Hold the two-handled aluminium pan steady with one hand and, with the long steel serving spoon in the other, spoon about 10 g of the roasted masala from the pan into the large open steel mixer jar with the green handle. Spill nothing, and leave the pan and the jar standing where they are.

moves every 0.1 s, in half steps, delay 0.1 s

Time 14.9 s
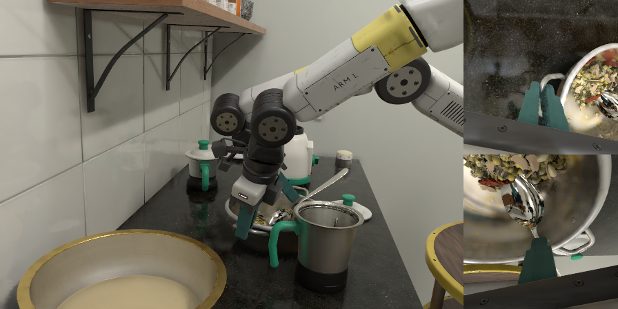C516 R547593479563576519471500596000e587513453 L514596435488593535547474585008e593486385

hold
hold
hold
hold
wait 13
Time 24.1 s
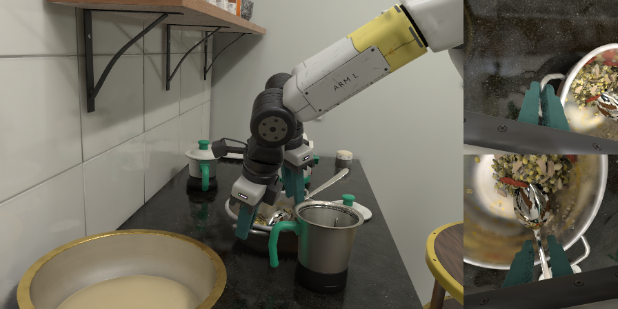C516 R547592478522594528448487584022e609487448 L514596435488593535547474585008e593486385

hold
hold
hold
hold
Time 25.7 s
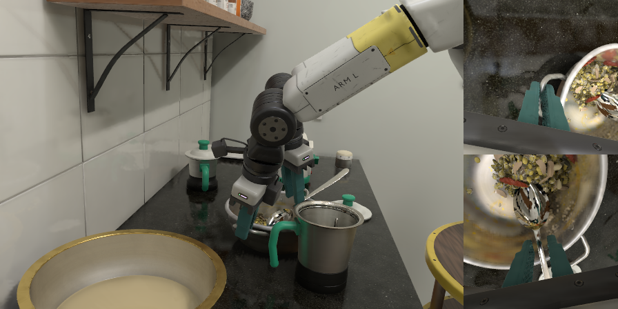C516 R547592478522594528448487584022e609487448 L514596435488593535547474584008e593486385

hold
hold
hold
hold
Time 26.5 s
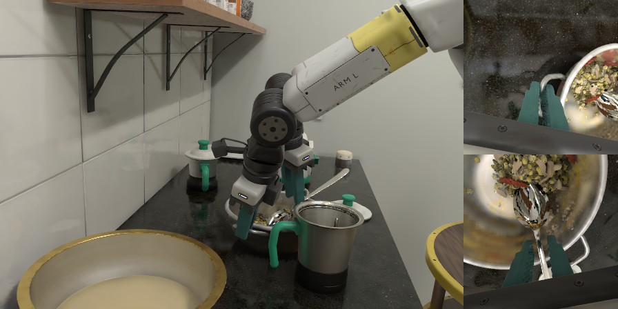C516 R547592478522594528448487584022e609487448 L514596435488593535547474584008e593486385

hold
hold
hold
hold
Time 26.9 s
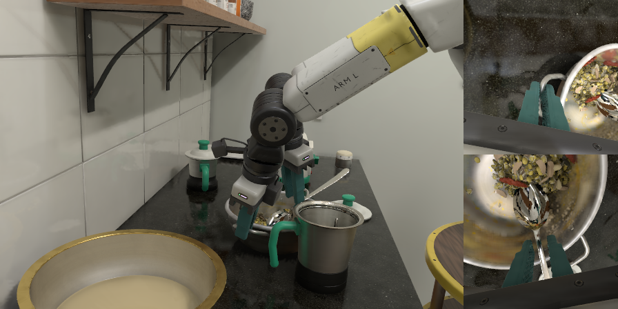C516 R547592478522594528448487584022e609487448 L514596435488593535547474584008e593486385

hold
hold
hold
hold
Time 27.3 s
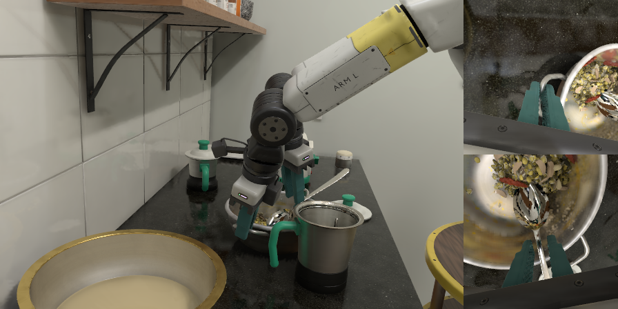C516 R547592478522594528448487584022e609487448 L514596435488593535547474584008e593486385

hold
hold
hold
hold
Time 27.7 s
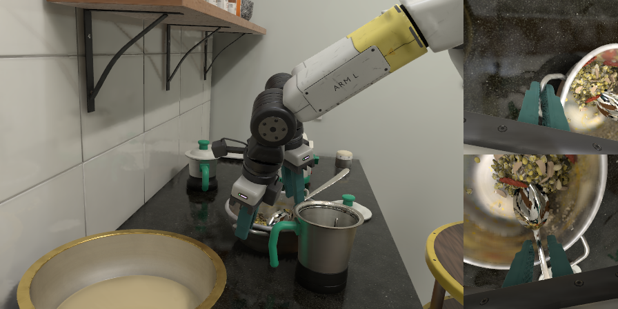C516 R547592478522594528448487584022e609487448 L514596435488593535547474584008e593486385

hold
hold
hold
hold
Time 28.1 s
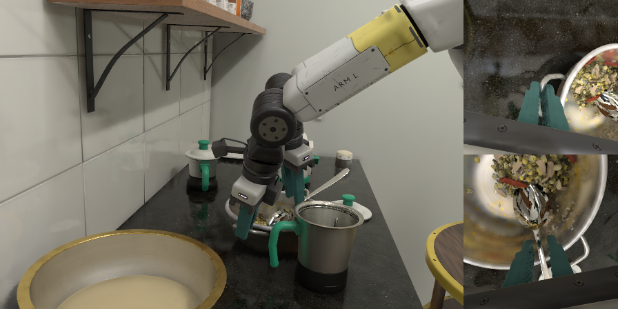C516 R547592478522594528448487584022e609487448 L514596435488593535547474584008e593486385

R509514505496502503500
R515530508495504505500
R514534510
R509530509
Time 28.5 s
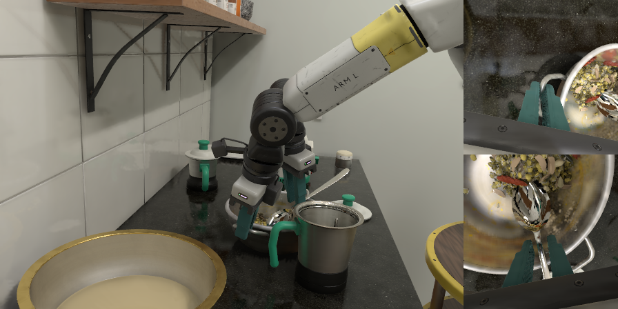C516 R548597479521595525450488586022e609486449 L514596435488593535547474584008e593486384

R507518505
hold
hold
R502498502500500500478
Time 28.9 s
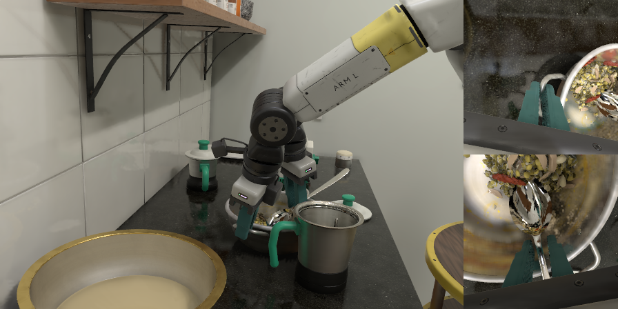C516 R549600480521595525450488586022e608487449 L514596435488593535547474584008e593486384

hold
hold
hold
hold
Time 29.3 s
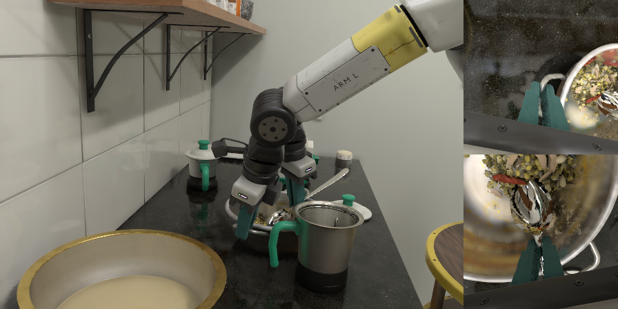C516 R549600480521595525450488586008e608487449 L514596435488593535547474584008e593486385

hold
hold
hold
hold
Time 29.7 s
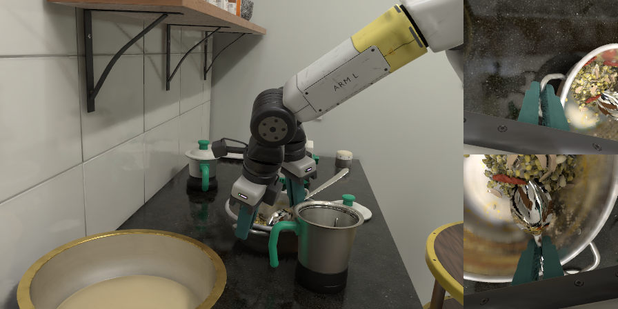C516 R549600480521595525450488586008e608487449 L514596435488593535547474584008e593486385

hold
hold
hold
hold
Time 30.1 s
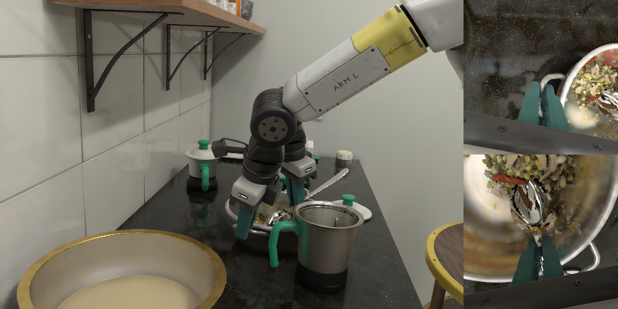C516 R549600480521595525450488586008e608487449 L514596435488593535547474584008e593486385

hold
hold
hold
hold
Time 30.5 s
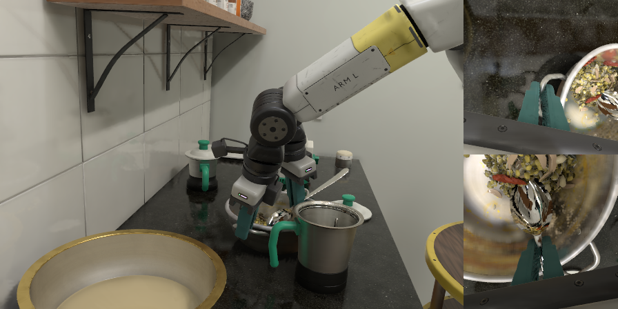C516 R549600480521595525450488586008e608487449 L514596435488593535547474584008e593486385

hold
hold
hold
hold
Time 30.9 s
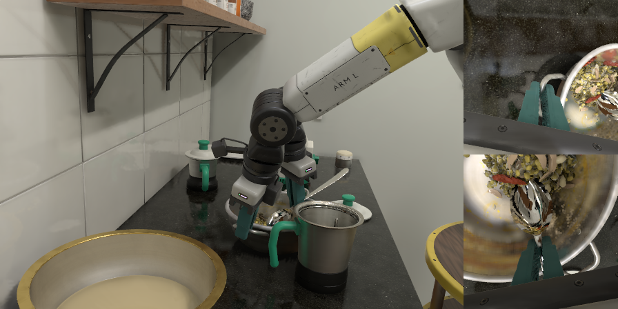C516 R549600480521595525450488586008e608487449 L514596435488593535547474584008e593486385

hold
hold
hold
hold
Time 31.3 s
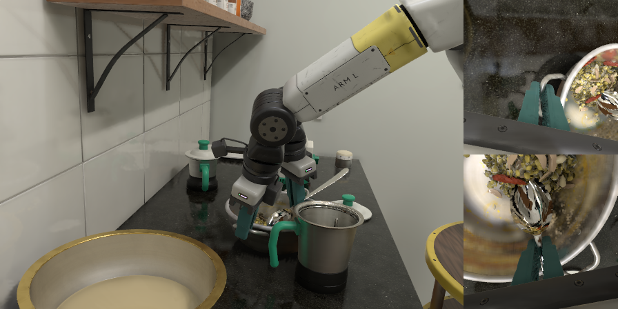C516 R549600480521595525450488586008e608487449 L514596435488593535547474584008e593486385

hold
hold
hold
hold
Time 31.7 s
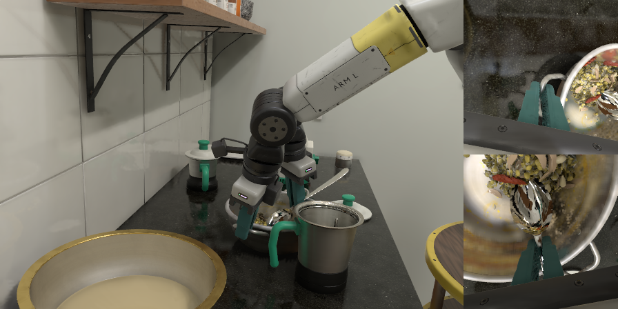C516 R549600480521595525450488586008e608487449 L514596435488593535547474584008e593486385

hold
hold
hold
hold
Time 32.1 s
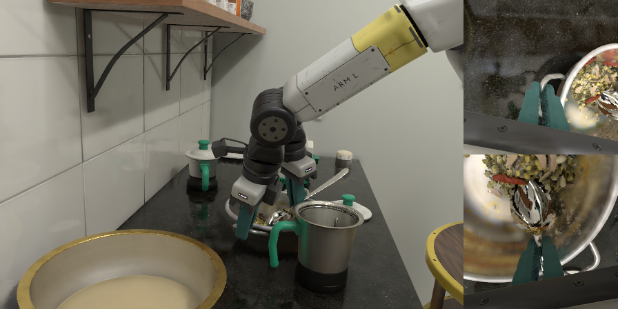C516 R549600480521595525450488586008e608487449 L514596435488593535547474584008e593486385

hold
hold
hold
hold
